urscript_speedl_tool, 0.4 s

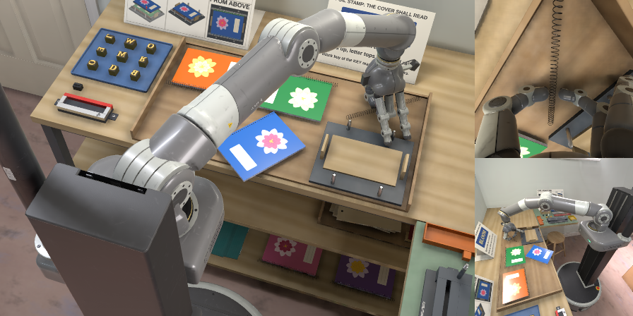R 380 1287 1105, 1 100 -6, 32 -6 -95, 16, tips 0 -21 158, 30 120 161, 0 18 160, -30 125 157. Base. Camera 1303, -1 81 59, 100 1 0

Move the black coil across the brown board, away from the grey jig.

speedl(in_tool([0.000, 0.000, 0.000, 0.00, 0.00, 0.00]), a=5)
rq_move(249)
set_thumb([0.000, 0.010, -0.002])
set_index([0.000, 0.000, 0.000])
set_middle([0.000, -0.013, 0.000])
set_ring([0.000, 0.000, 0.000])
set_base([0.000, 0.000, 0.000])
